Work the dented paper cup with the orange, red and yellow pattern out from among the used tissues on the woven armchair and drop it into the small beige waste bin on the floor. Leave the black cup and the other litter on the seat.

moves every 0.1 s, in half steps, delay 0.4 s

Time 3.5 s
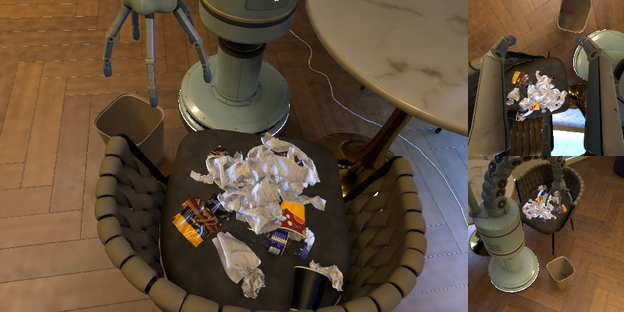C556 R476621384500600500595500530183t500400692i595469692m559581692r441581692l405469692e481501416

hold
Ri504499499l496499499
Ri515495493l485495493
Ri527491486l473491486
Ri530490483l470490483
Ri526492483l474492483
Ri516495487l484495487
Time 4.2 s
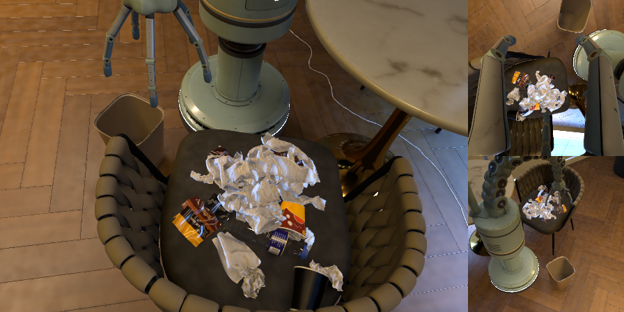C556 R476621384500600500595500530183t500400692i598468691m559581692r441581692l402468691e481501416

hold
hold
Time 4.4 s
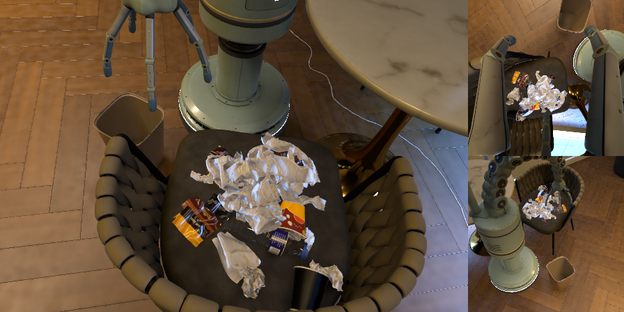C556 R476621384500600500595500530183t500400691i617462681m559581692r441581692l383462681e481501416

Rl497499497
R506504497500504500500t500506500m497495500r503495500
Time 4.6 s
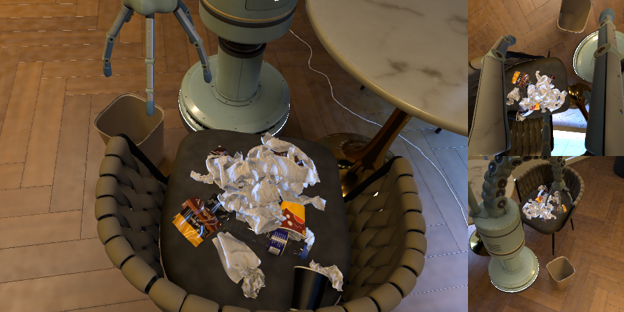C556 R476621384500600500595500530183t500400691i631457672m559581692r441581692l369457672e481501416

R517508491500508500500t500512500m493491500r507491500
R532514482498516499500t500511500m493491500r507491500
R544518472497522498500t500508500m494491500r506491500
R556526468497528498500t500506500m494491500r506491500
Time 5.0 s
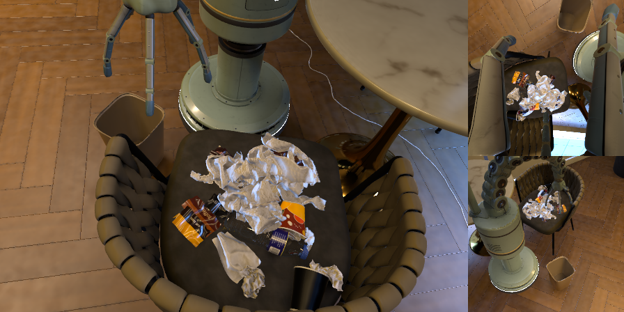C556 R476621384500600500595500530183t500400691i635456669m559581692r441581692l365456669e481501416

R565530464496534500500t500505500m494491500r506491500
R570532460496536500500t500506500m494491500r506491500
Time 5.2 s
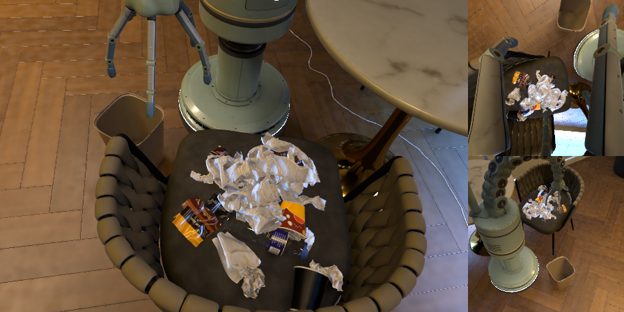C556 R478622383500600500596500528174t500407692i635456669m555575692r445575692l365456669e483501414

R571532458495536497500t500507500m494491500r506491500
R570532460495536497500t500508500m494491500r506491500
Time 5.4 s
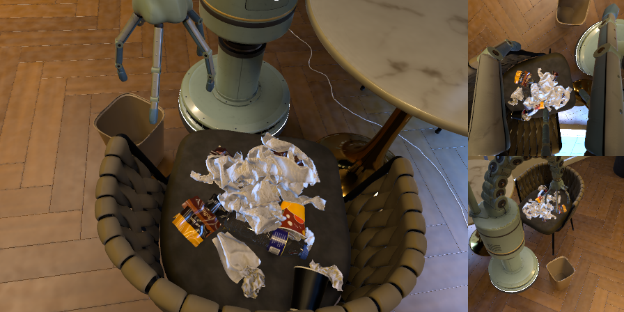C556 R482624380501600499598500520160t500413692i635456669m550569692r450569692l365456669e485503411

R570532460494536499500t500508500m493491500r507491500
R570532460494536499500t500509500m493491500r507491500
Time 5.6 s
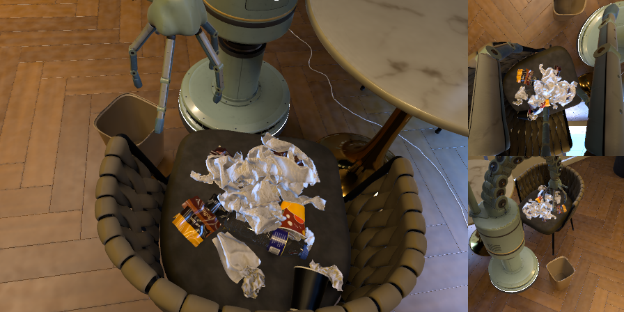C556 R489627376500600498600500508147t500417692i635456669m546563692r454563692l365456669e491504407

R567534461495536497500t500509500m494492500r506492500
R567536461495536497500t500509500m497496500r503496500
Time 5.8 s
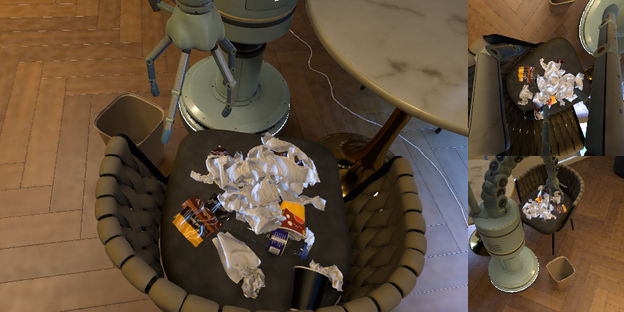C556 R494630373500600497600500498138t500420692i635456669m543559692r457559692l365456669e497507402

R565536460493536496500t500509500m499498500r501498500
R566538462493536496500t500509500
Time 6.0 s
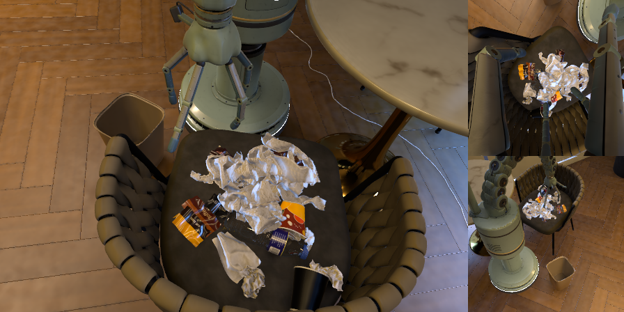C556 R503634367500600495598499481122t500427692i635456669m538552692r462552692l365456669e504510398

R566540462495536497500t500508499i502499498m493491499r507491499l498499498
R567542461495536497500t500501500i503499497m500499500r500499500l497499497
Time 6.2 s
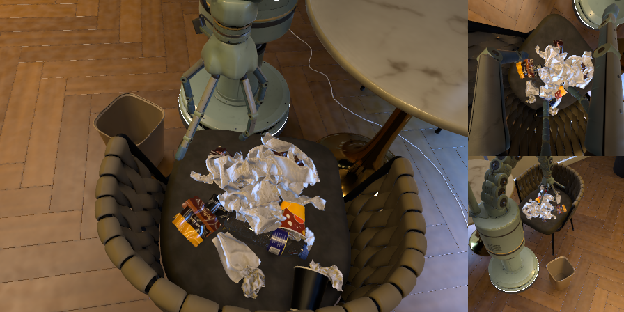C556 R511637363500600494595498469108t500434692i635456669m534546692r466546692l365456669e511513394

R564542461493534496500t500500499i504499496l496499496
R563544463493534496500t500499500
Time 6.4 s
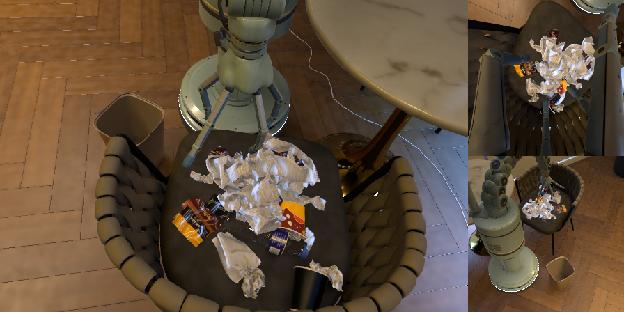C556 R516640360500600493591497459103t500438692i635456669m533545692r467545692l365456669e517517390

R562544462493536496500
R562548462493536496500i504499496l496499496
